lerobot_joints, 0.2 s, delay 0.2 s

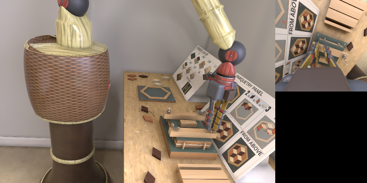R joints 26 38 35 67 0 39 37, 638 -295 141, 1 -1 -100, -89 -45 -1, 18. Torso joints 395. Base. Camera 326 -933 556, 3 90 -43, 99 2 10
{"j1.pos": 26.0, "j2.pos": 38.0, "j3.pos": 34.8, "j4.pos": 66.5, "j5.pos": 0.1, "j6.pos": 39.4, "j7.pos": 37.0, "grip.pos": 13, "t1.pos": 395.0, "forward.pos": 0.0, "left.pos": 0.0, "turn_left.pos": 0.0}

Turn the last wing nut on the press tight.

{"j1.pos": 24.1, "j2.pos": 36.2, "j3.pos": 36.7, "j4.pos": 69.2, "j5.pos": -0.2, "j6.pos": 36.7, "j7.pos": 39.2, "grip.pos": 0, "t1.pos": 395.0, "forward.pos": 0.0, "left.pos": 0.0, "turn_left.pos": 0.0}
